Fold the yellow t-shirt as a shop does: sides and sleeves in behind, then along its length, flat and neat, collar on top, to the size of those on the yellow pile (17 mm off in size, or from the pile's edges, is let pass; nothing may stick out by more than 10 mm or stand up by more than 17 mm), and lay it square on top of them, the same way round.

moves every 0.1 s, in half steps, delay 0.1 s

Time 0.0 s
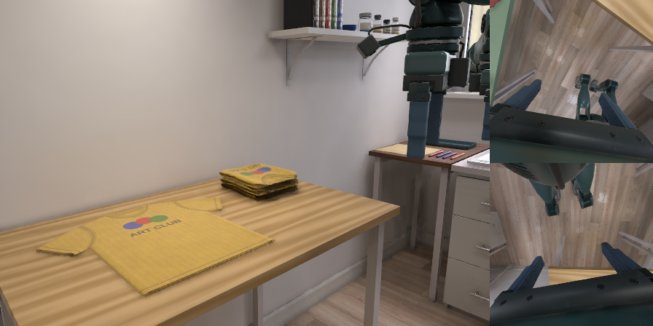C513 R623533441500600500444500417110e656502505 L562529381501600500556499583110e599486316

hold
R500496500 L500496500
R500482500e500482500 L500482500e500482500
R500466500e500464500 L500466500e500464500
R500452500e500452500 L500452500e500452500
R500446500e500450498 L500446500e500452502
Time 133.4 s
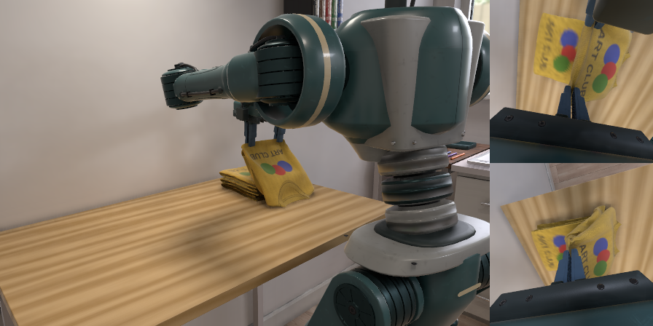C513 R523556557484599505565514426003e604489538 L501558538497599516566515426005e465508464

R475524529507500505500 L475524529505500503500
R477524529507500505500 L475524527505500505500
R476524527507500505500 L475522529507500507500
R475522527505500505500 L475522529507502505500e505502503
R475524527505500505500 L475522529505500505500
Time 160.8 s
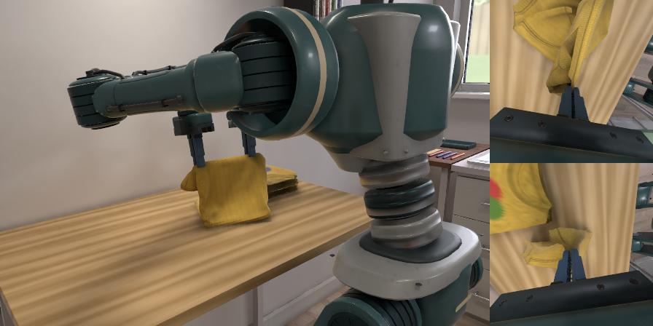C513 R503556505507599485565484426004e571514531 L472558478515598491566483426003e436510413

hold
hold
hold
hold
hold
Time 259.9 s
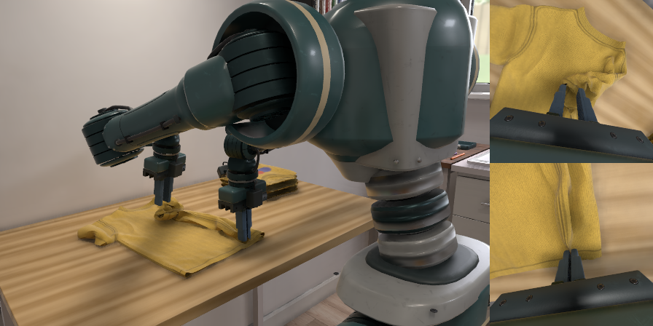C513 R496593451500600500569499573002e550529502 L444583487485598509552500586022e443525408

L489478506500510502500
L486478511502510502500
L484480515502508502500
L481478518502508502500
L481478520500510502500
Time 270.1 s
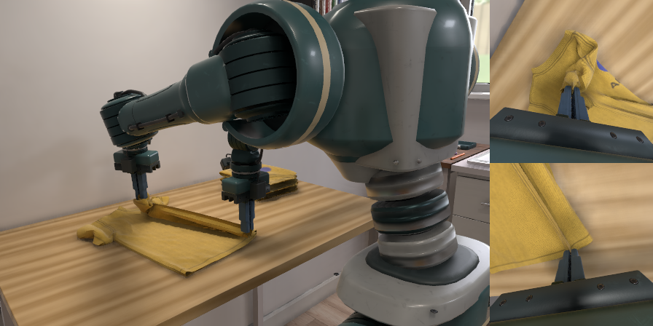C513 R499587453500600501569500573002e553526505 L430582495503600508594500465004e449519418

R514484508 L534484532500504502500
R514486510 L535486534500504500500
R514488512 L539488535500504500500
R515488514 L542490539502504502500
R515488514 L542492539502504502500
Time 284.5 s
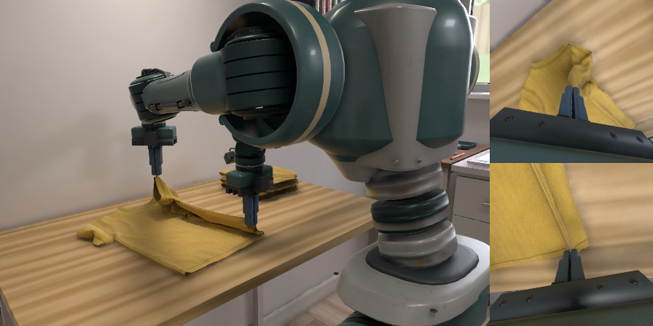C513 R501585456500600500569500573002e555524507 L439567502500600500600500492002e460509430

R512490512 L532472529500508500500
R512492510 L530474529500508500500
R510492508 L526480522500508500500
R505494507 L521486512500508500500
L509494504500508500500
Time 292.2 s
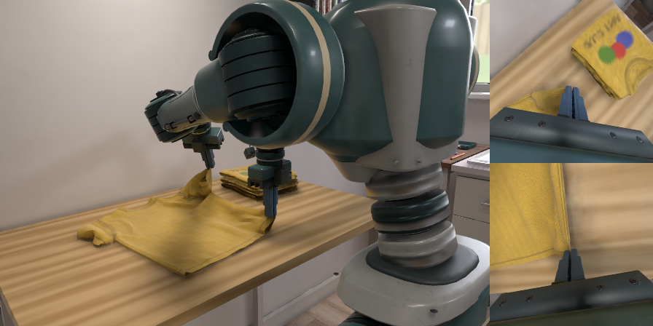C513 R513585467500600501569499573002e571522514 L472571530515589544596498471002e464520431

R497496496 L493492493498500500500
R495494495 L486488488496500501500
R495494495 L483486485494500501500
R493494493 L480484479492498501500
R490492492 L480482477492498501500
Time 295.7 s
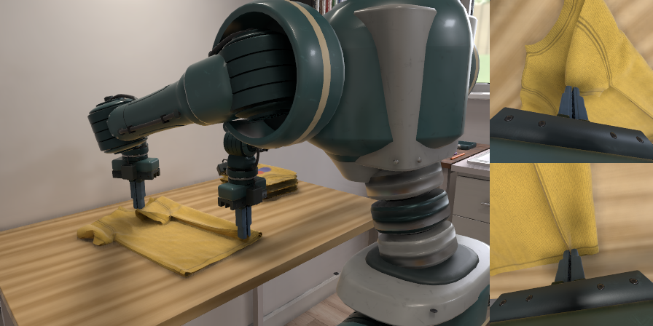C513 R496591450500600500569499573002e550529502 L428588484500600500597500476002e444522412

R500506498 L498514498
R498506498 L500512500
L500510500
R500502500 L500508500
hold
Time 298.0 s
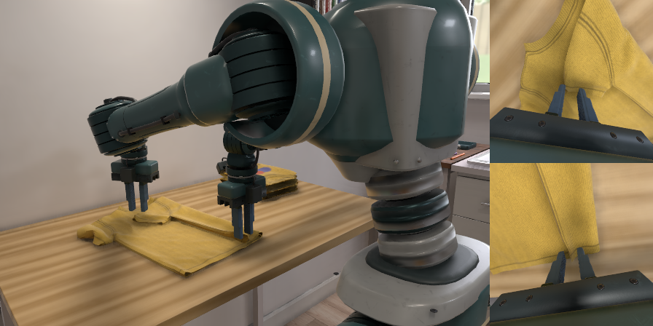C513 R496589450500600500569500573023e549528502 L428587484500600500597500476024e444522411

R497478494 L493472493
R494478491 L490472492
R492482489 L488476488500498500500
R487486486 L485480484500496500500
R482492481 L480484479500494500500
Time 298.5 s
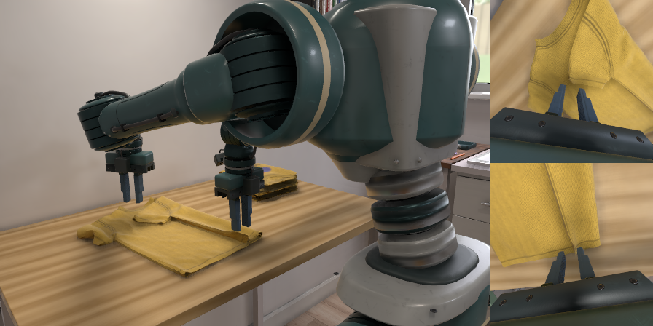C513 R494584448500600500569500573023e547526501 L425581481500600500597500478024e441519408

R475494474 L473486473500492500500e481488475
R469494465498498500500 L465488466500492500500
R464494460 L459488463500492500500
R461496456 L458492459500492500500
R461498456 L458494459500492500500
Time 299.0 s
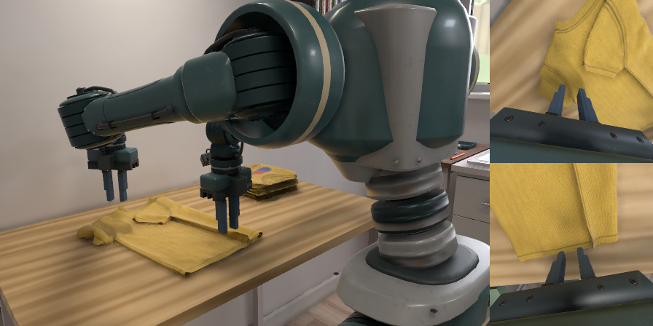C513 R486583439500600500568500573023e538526493 L416577472500600500599500485024e436517400

R461498456 L458496461500492500500
R462500460500498502500 L461498465500492500500
R465502464 L464500468500492500500
R467506465 L466502470500490500500
R467510463500500500500 L468502471500490500500
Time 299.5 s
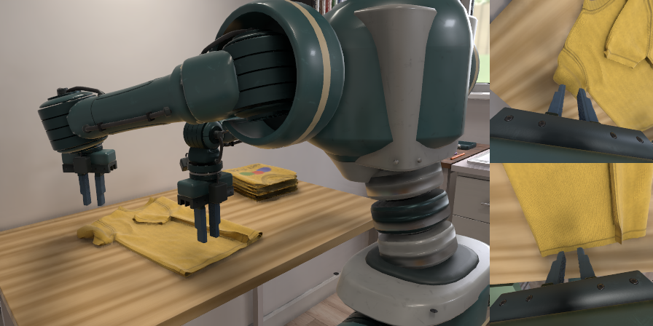C513 R477583428500600500567500574023e529525482 L406577463500600500600500492024e433517393

R467514465 L468504471500490500500
R469518467 L471506475500490500500
R472518471 L474508478498490500500
R475516474 L478506482498492500500
R480512481 L485506484500494500500
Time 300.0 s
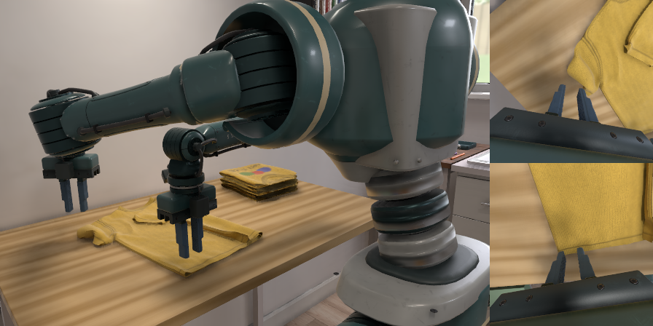C513 R469587420501600500567500574023e524527471 L399579457500600500600500501024e432517390

R485510486 L488506488
R492506491 L493504493500498500500
hold
hold
hold
L500500502500496500539e498490502
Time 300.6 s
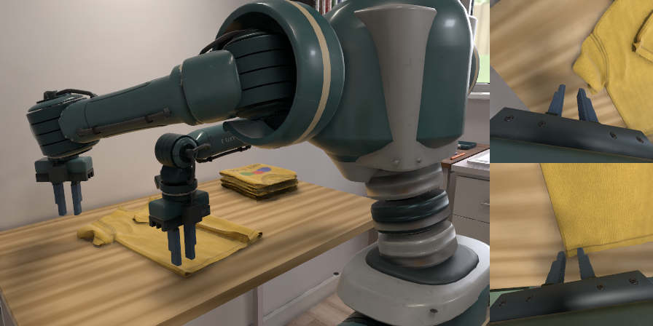C513 R467588418500600500567500574023e523527468 L397579455500600500600500503024e432518389

L503500504500490500500e499494504
L505500505500484500500e500498502
L507502507500480500500
L508502509500474500500
L510502510500470500500
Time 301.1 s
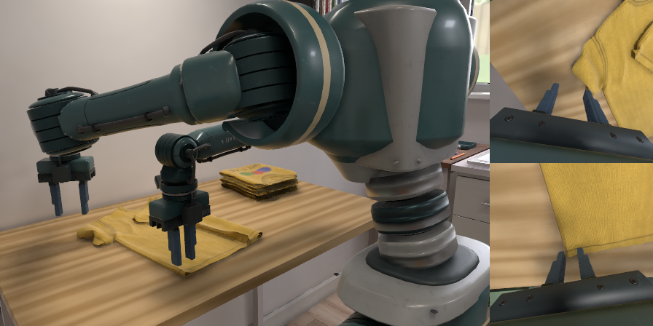C513 R467588418500600500567500574023e523527469 L398579456500600500599500515056e432517390

L510504510502466500500
L508506511502466500500
L508508509500466500500
L508508509500466500500
L507508507500466500500
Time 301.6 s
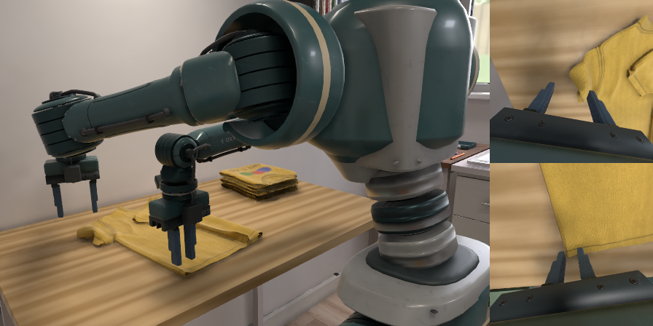C513 R467588418500600500567500574023e523527469 L401581459500600500590500544063e433518392

L507508507500466500500
L507510507500466500500
L505510507500466500500
L503512508500468500500
L503512506500470500500
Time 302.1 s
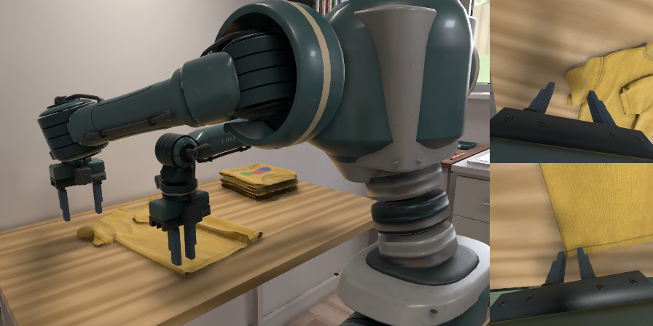C513 R467588418500600500567500574023e523527469 L402583461500600500572500570063e434520394

L505516505500478500500
L505520505502486500500
L505524503500490500500
L502524502500490500500
L501524504500492500500
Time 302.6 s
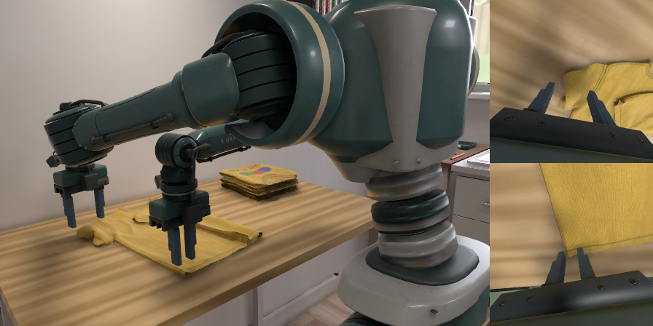C513 R467588418500600500567500574023e523527469 L403588462500600500559500580063e435523395

L500522502500492500500
L502516502
L500510502500496502500
hold
L500502500
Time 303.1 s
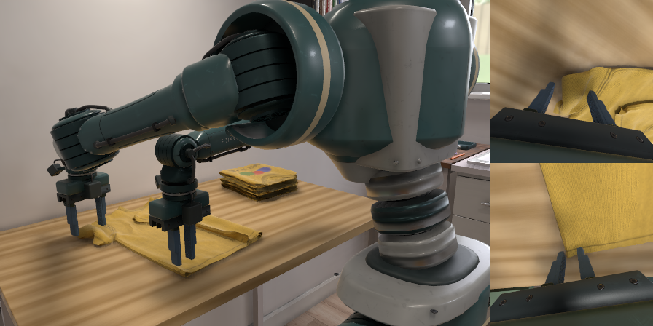C513 R467588418500600500567500574023e523527469 L404593463500600500555500584063e436525396

hold
hold
L500500500500500500496
hold
L500500500500500500496
hold
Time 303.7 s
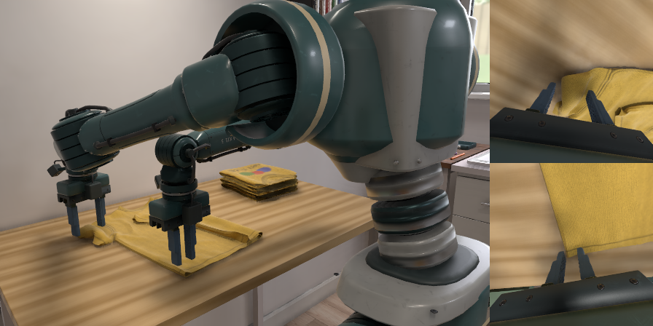C513 R467588418500600500567500574023e523527469 L404593463500600500555500584055e436525396

L500500500500500498496
hold
L500500500500500500496
hold
L500500500500500500496
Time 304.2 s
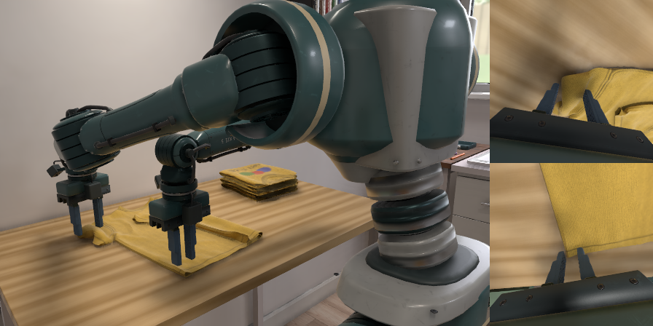C513 R467588418500600500567500574023e523527469 L404593463500600500555500584047e436525396

hold
L500500500500500500496
hold
L500500500500500500496
hold
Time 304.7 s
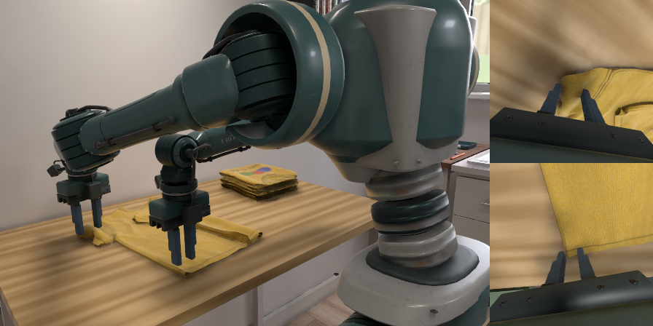C513 R467588418500600500567500574023e523527469 L404593462500600500555500584035e436525397

L500500500500500500496
hold
L500500500500500500496
hold
L500500500500500500496
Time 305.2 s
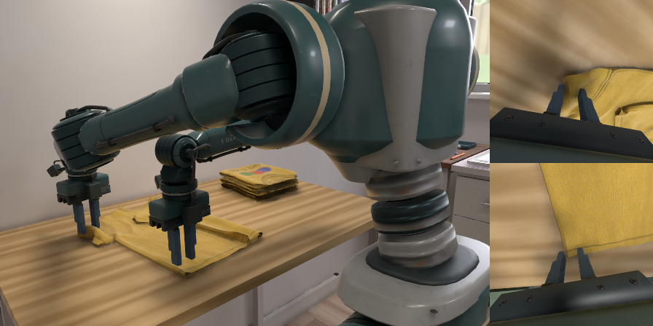C513 R467588418500600500567500574023e523527469 L404593462500600500555500584027e436525397

hold
L500500500500500500496
hold
L500500500500500500496
hold
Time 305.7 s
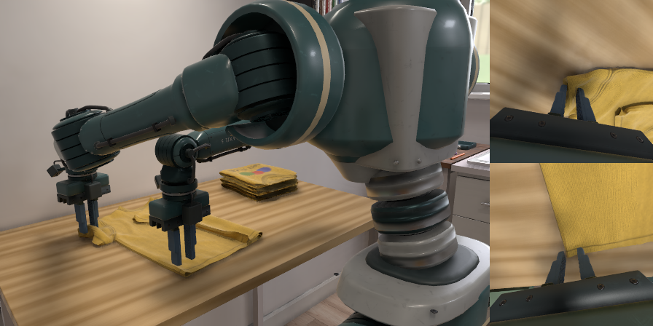C513 R467588418500600500567500574023e523527469 L404593462500600500555500584015e436525397

L500500500500500500496
hold
L500500500500500500497
hold
L500500500500500500497
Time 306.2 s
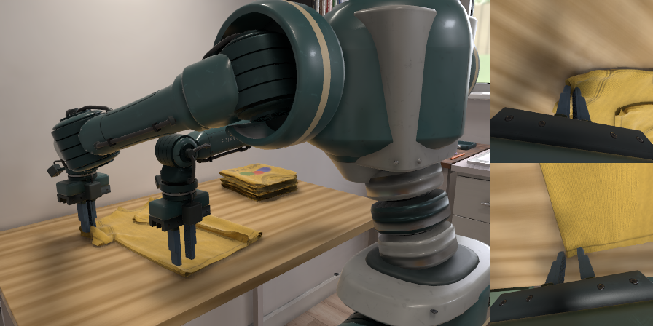C513 R467588418500600500567500574023e523527469 L404593463500600500555500584006e436525397

hold
hold
hold
hold
L500500500500500500506
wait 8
L500496500
L500490502
L503484504e497488496
L503480504e495484497
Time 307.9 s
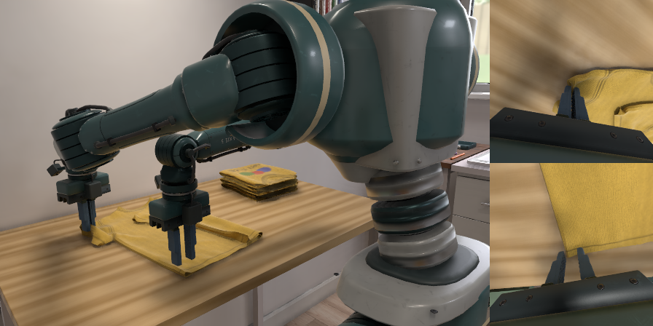C513 R467588418500600500567500574023e523527469 L404591463500600500555500584004e436524396

L503480504
L503480504
L503480506
L503480504
L503484504
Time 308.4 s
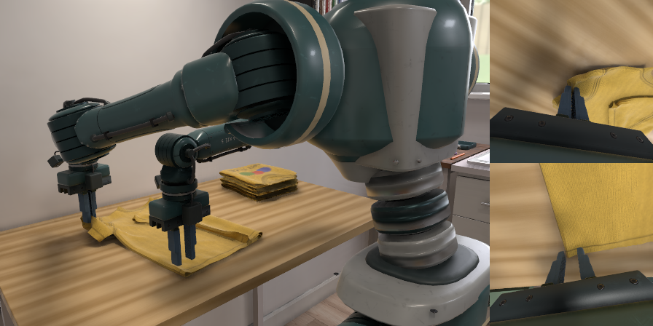C513 R467588418500600500567500574023e523527469 L404586464500600500555500584004e435521396

L502486502500502502500
hold
L500498500500500500500
hold
hold
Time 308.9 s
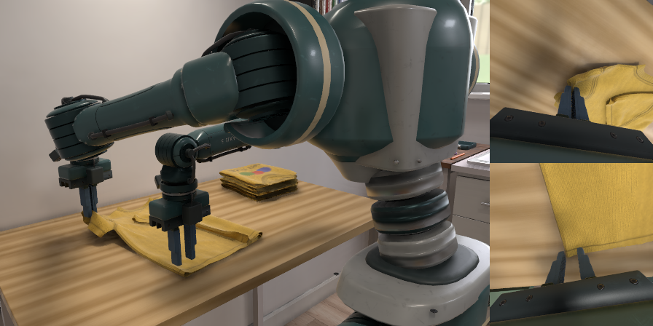C513 R467588418500600500567500574023e523527469 L405584464500600500555500583004e435520396

hold
hold
Le498490500
hold
Le494480503
R498502500 L498500498496500503500
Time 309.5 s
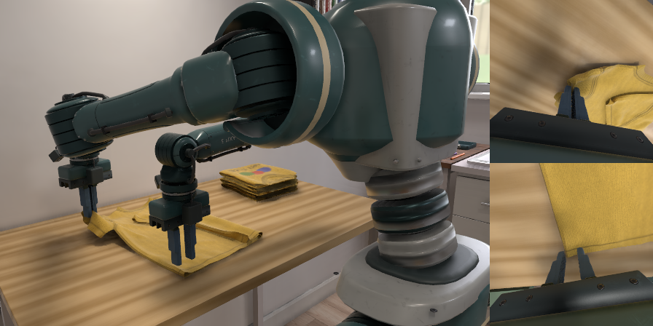C513 R467588418500600500567500574023e523527469 L405584464500600500555500583004e434518396

R498502498 L495498497493500505500
R500504498 L495500495487500508500
R500506498 L493502493480500514500
R500506498 L493502493477500517500
R498504498 L493504495475500517500
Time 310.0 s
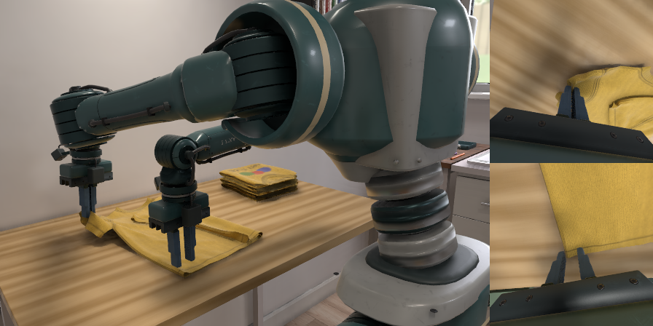C513 R467590418500600500567500574023e523527468 L403584463492599489555513582004e437516402

R498506498 L493506495475498517500
R500506498 L495506497475498517500
R500506498 L498506498477500517500
R500504498e501510496 L500506498480500514500
R500506498e505514495 L500512498485500509500
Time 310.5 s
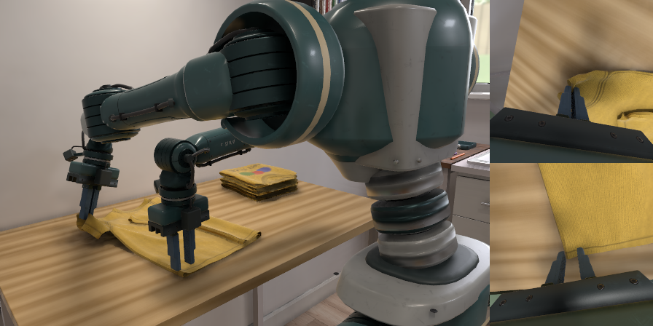C513 R467591418500600500567500574023e523529467 L402586462479592468551538577004e445517414

R500506498500500502500e505516495 L502516500491500506500
Re504512497 L502520502
L502522502498500502500
R500502500 L505520503
R498504500e501508494 L505516503498500500500
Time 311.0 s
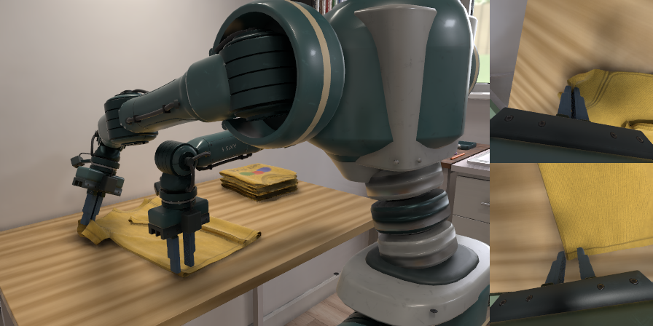C513 R467592417500600500567500574023e524531466 L403590462475589463549545575004e450520419

Re503510493
hold
hold
hold
hold
L500500500e498490502
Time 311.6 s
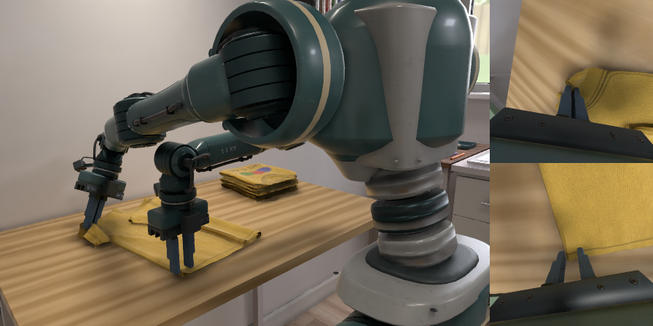C513 R466592417500600500567500574023e524532466 L403592463475589462549545574004e451521420

Le499486504
hold
Le501488504
hold
Le503486506
